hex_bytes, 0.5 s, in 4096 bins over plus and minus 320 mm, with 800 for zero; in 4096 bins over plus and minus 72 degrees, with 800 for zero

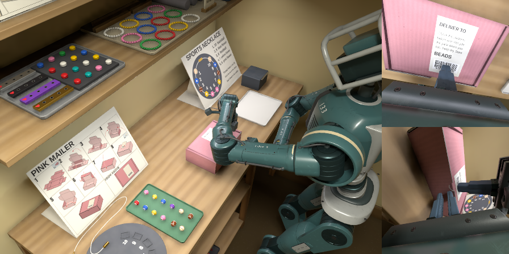R 199 1042 1029, -70 43 57, -36 -90 24, 12. L 155 1015 1062, -1 100 1, 54 0 84, 0. Base. Camera 1098, 0 66 75, 100 0 0

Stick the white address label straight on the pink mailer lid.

7A48317B0800800800D687F27FD7B9800800800FFF800800800
